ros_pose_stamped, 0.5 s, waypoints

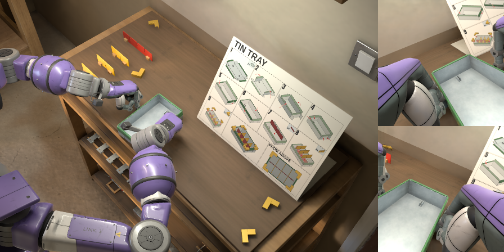R 584 -116 48, 12 30 -95, 98 14 17, 0, tips 21 44 80, 17 50 125, 6 44 74, -10 40 66. L 576 15 49, 16 -30 -94, -98 6 -18, 0, tips 21 -44 80, 17 -47 124, 6 -44 74, -10 -40 66. Base. Camera 96 -785 1184, 39 45 -80, 74 -67 -1
right_pose: {position: {x: 0.5840, y: -0.1162, z: 0.0477}, orientation: {x: -0.636, y: -0.754, z: -0.156, w: 0.052}}
right_gripper: {position: 0.0000}
right_thumb: {thumb_x: 0.0211, thumb_y: 0.0441, thumb_z: 0.0802}
right_index: {index_x: 0.0167, index_y: 0.0504, index_z: 0.1252}
right_middle: {middle_x: 0.0059, middle_y: 0.0436, middle_z: 0.0742}
right_ring: {ring_x: -0.0102, ring_y: 0.0400, ring_z: 0.0659}
left_pose: {position: {x: 0.5758, y: 0.0147, z: 0.0487}, orientation: {x: 0.667, y: -0.725, z: 0.164, w: 0.043}}
left_gripper: {position: 0.0000}
left_thumb: {thumb_x: 0.0211, thumb_y: -0.0439, thumb_z: 0.0803}
left_index: {index_x: 0.0173, index_y: -0.0473, index_z: 0.1243}
left_middle: {middle_x: 0.0059, middle_y: -0.0438, middle_z: 0.0742}
left_ring: {ring_x: -0.0103, ring_y: -0.0404, ring_z: 0.0660}
base: {forward: 0.0000, left: 0.0000, turn_left: 0.000}

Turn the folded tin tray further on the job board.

right_pose: {position: {x: 0.5819, y: -0.0981, z: 0.0476}, orientation: {x: -0.632, y: -0.756, z: -0.160, w: 0.056}}
right_thumb: {thumb_x: 0.0219, thumb_y: 0.0440, thumb_z: 0.0807}
right_index: {index_x: 0.0174, index_y: 0.0465, index_z: 0.1239}
right_middle: {middle_x: 0.0057, middle_y: 0.0430, middle_z: 0.0742}
left_pose: {position: {x: 0.5748, y: -0.0036, z: 0.0486}, orientation: {x: 0.664, y: -0.727, z: 0.168, w: 0.047}}
left_thumb: {thumb_x: 0.0209, thumb_y: -0.0446, thumb_z: 0.0799}
left_index: {index_x: 0.0175, index_y: -0.0470, index_z: 0.1238}
left_middle: {middle_x: 0.0059, middle_y: -0.0435, middle_z: 0.0746}
left_ring: {ring_x: -0.0102, ring_y: -0.0404, ring_z: 0.0660}
